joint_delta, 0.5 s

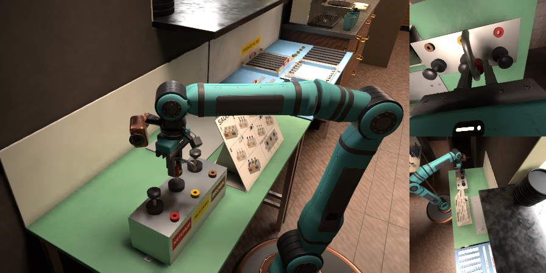R joints -34 -14 105 0 90 32, 430 251 1042, -1 -1 -100, -4 100 -1, 24. Base. Camera -27 892 1666, 41 -73 -54, -86 -51 3

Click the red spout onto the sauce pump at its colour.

R397505552503434623476 B500500500
